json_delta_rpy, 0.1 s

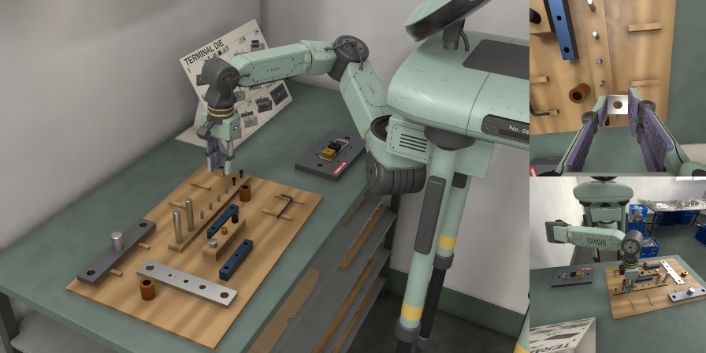R 651 75 939, 3 0 -100, 100 -1 3, 30. Base. Camera -77 1091 1707, 43 -72 -54, -86 -51 1

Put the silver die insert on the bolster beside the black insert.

{"arm": {"position": {"x": -10.3, "y": -21.0, "z": 2.2}, "rotation": {"roll": -0.2, "pitch": -0.2, "yaw": 0.0}, "grip": 0.15}}
